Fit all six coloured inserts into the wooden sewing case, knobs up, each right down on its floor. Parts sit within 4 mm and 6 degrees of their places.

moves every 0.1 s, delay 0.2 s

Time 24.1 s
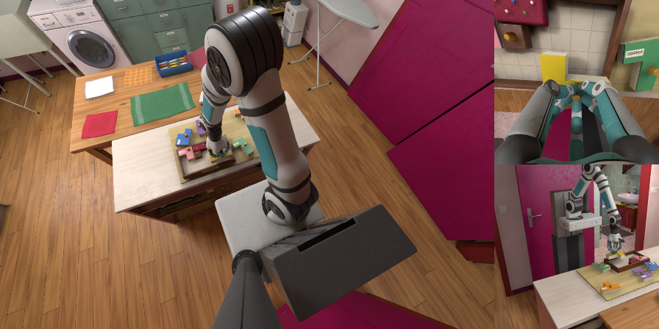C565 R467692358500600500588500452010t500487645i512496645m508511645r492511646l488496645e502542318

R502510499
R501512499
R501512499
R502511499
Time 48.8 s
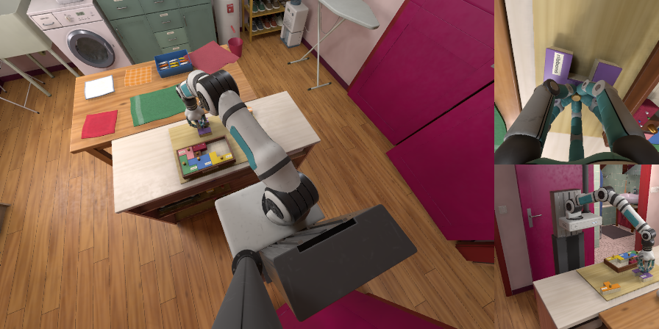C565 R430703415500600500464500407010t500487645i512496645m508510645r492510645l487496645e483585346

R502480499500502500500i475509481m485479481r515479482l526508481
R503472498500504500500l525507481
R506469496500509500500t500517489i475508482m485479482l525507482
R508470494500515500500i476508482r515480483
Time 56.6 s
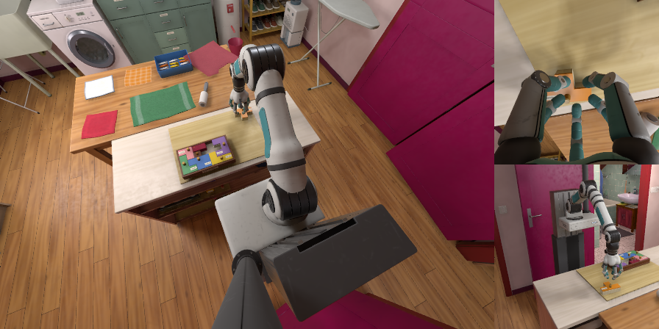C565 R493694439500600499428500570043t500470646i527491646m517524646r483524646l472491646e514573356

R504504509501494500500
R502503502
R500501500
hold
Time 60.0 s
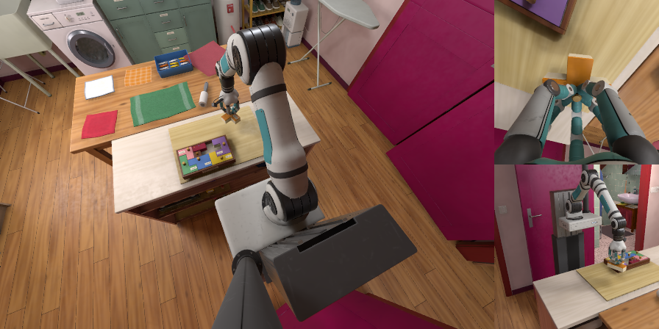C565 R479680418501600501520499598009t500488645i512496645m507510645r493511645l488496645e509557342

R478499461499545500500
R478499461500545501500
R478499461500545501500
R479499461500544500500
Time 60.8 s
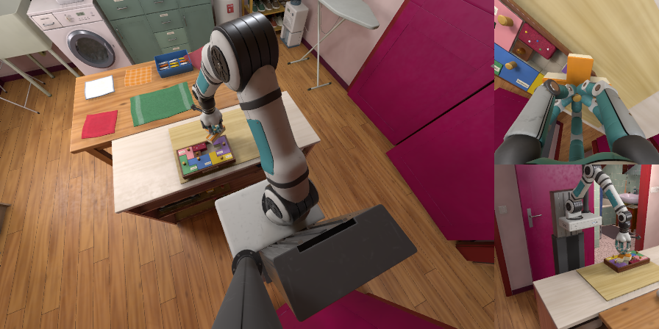C565 R459681386501600501600499506009t500488645i512496645m507510645r493511645l488496645e502547326

R490516481500522500500
R494516487500514501500
R497515492500508501500i476507483m486480483r513480484
R500511497500504500500
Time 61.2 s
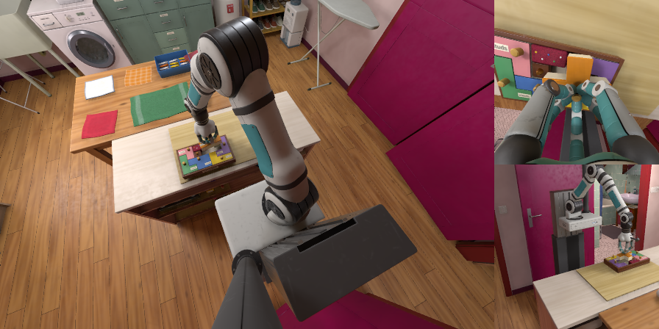C565 R452686375501600500593499462009t500487645i512496645m507510645r493511645l488496645e497547323

R501505499i477507483
hold
hold
R501499500
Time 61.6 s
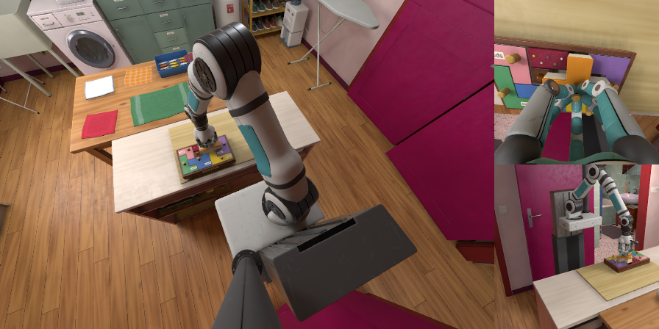C565 R451691373500600500589500455009t500487645i512496645m507510645r493511645l488496645e495550325

hold
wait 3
R502500499501500501500
R502503499
R502506499
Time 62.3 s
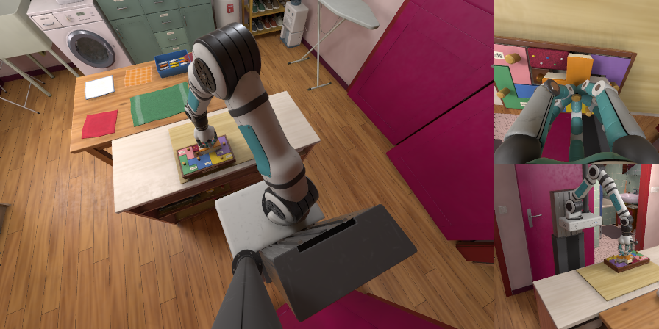C565 R451692373500600500589500455009t500487645i512496645m507510645r493511645l488496645e494550325

R501508500
R501508500
R501507500
R501505499
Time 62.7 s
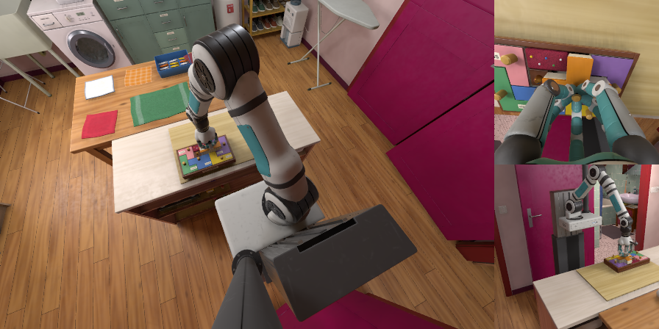C565 R451694373500600501589501455009t500487645i512496645m507510645r493511645l488496645e494551326

hold
hold
hold
R502501500
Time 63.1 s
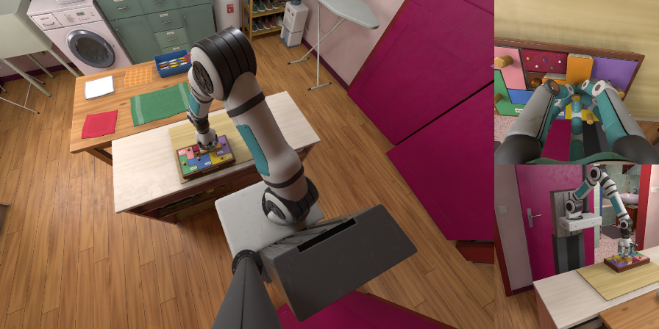C565 R451697373500600501589501455009t500487645i512496645m507510645r493511645l488496645e493552327

R502504500
R501507500501500500500
R501509500
R501508499
R501505499
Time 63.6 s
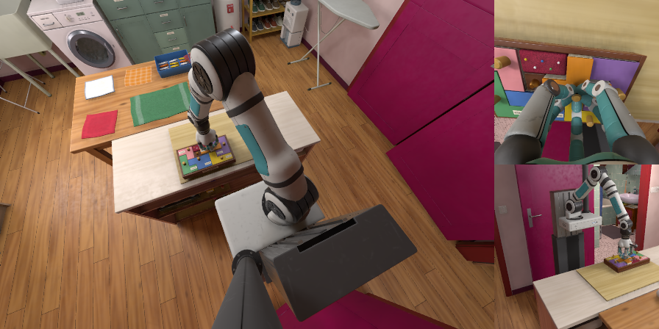C565 R451699373500600501589501455009t500487645i512496645m507510645r493511645l488496645e492553327

R501502499
hold
hold
Rt500508496i487504493m493489493r507489493l512505493
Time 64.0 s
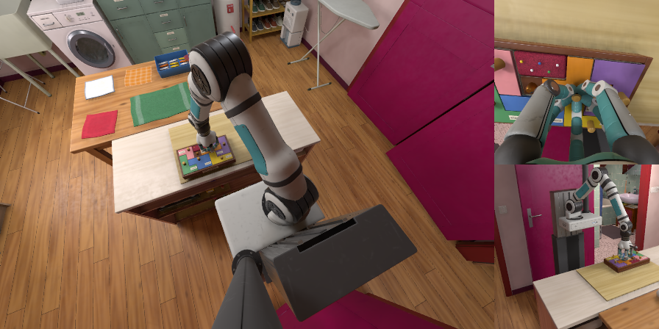C565 R451701373500600502589501455009t500487645i512496645m507510645r493511645l488496645e491555329

R501499500t500499500i499500500m500499500r500499500l501500500
Ri501500500m500501500r500501500l499500500
Rm500500499
Rt500500499i500500499m500500499r500500499l500500499
Rt500499499i501500499m501500499r499500499l499500499
Rt500495500i505498500m503504500r497504500l495499500
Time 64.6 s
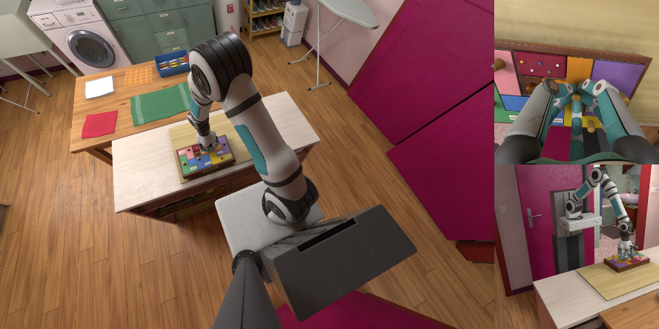C565 R451701373500600502589501455014t500485645i514496646m508512645r492512645l486495646e491555329

R502499499t500489500i510496500m507509500r493509500l490497500
R502497499t500487501i513496501m508511501r492511501l487496501
R501492499t500487501i513496501m508511501r492511501l487496501
R501482500t500488501i512496501m507510501r492510501l488496501
R502471501t500492501i509497501m505507501l491497501
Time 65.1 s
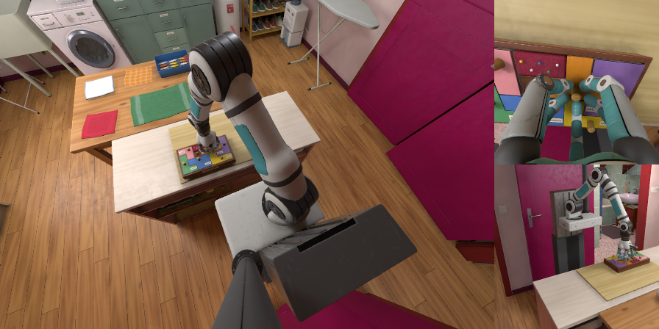C565 R452701373500600502589501455032t500475645i522493645m514519645r486519645l478493645e491555328

R506462506501500501500
R511458511503500502500
R516458518507500504500
R519458523511500507500m501501500
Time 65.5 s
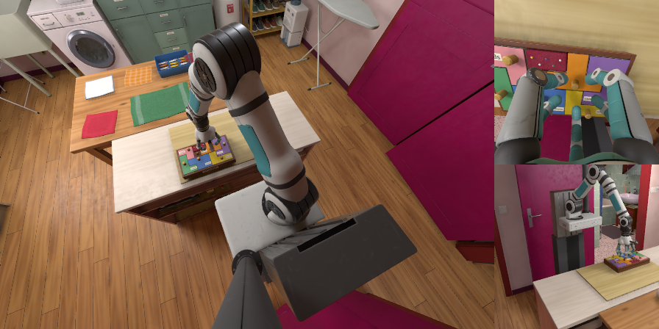C565 R452690374499600502589502455055t500464646i534489647m521528646r479529646l466489647e496548324

R522461524514500508500
R522467524515500508500
R520478523514500508500
R518488521513500508500
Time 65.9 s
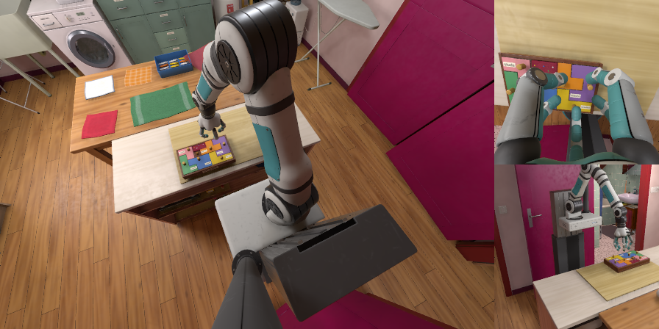C565 R459673383490598517589516456057t500464647i535489647m521529647r478529646l465489647e508538315

R513495515510500506500
R508498508506500503500
R504499502
hold
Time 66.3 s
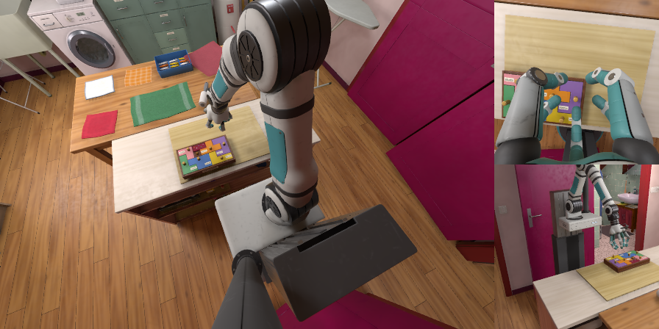C565 R466667392480592534586533461057t500464647i535489647m522530647r478529646l465489647e515535312

hold
hold
hold
hold
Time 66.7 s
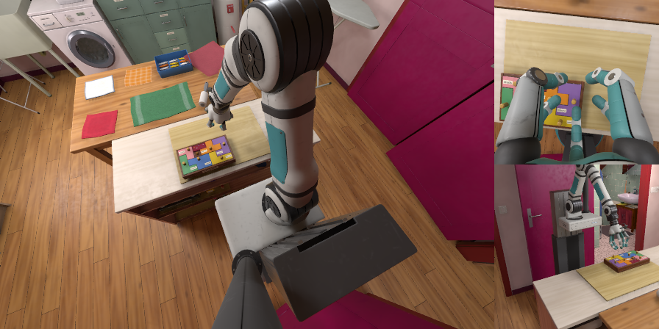C565 R466667393479591536586535462057t500464647i535489647m522530647r478529646l465489647e515535311

hold
hold
hold
hold
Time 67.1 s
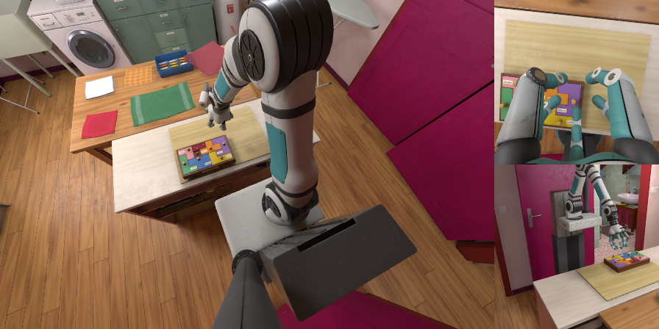C565 R466667393479591536586535462057t500464647i535489647m522530647r478529646l465489647e515535311

hold
hold
hold
hold
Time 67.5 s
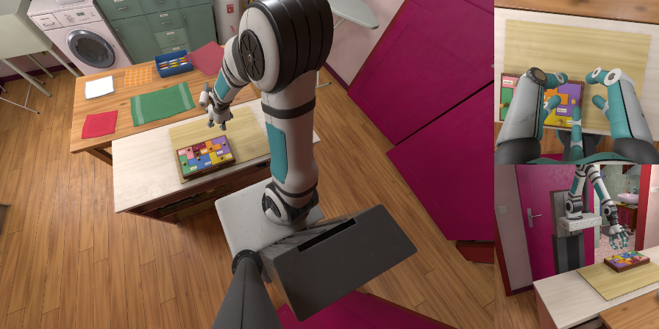C565 R466667393479591536586535462057t500464647i535489647m522530647r478529646l465489647e515535311

done
